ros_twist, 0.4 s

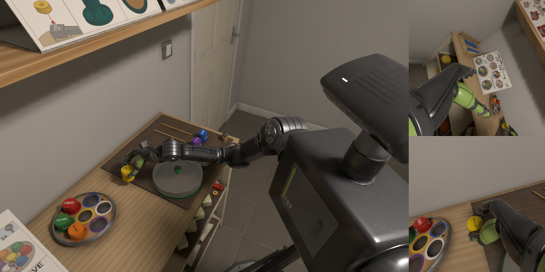R 534 -421 84, 66 22 -72, 31 -95 0, 40, tips 14 20 124, 24 74 125, 6 75 125, -10 40 58, -21 40 53. L 393 306 299, 45 -89 -9, -84 -45 30, 96, tips 15 12 123, 21 -106 124, 4 -106 125, -13 -107 122, -28 -104 102. Base. Camera 404 241 795, -19 -74 -64, -98 21 4

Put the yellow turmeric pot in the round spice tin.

right_twist: {linear: {x: 0.178, y: 0.159, z: 0.008}, angular: {x: 0.00, y: 0.01, z: -0.08}}
right_gripper: {position: 0.025}
right_thumb: {thumb_x: 0.000, thumb_y: 0.000, thumb_z: 0.000}
right_index: {index_x: 0.000, index_y: 0.000, index_z: 0.000}
right_middle: {middle_x: 0.000, middle_y: 0.000, middle_z: 0.000}
right_ring: {ring_x: -0.002, ring_y: 0.004, ring_z: -0.004}
right_little: {little_x: -0.001, little_y: 0.003, little_z: -0.004}
left_twist: {linear: {x: 0.001, y: 0.000, z: 0.000}, angular: {x: 0.00, y: 0.00, z: 0.00}}
left_gripper: {position: 0.096}
left_thumb: {thumb_x: 0.000, thumb_y: 0.000, thumb_z: 0.000}
left_index: {index_x: 0.000, index_y: 0.000, index_z: 0.000}
left_middle: {middle_x: 0.000, middle_y: 0.000, middle_z: 0.000}
left_ring: {ring_x: 0.000, ring_y: 0.000, ring_z: 0.000}
left_little: {little_x: 0.000, little_y: 0.000, little_z: 0.000}
cmd_vel: {linear: {x: 0.000, y: 0.000}, angular: {z: 0.000}}
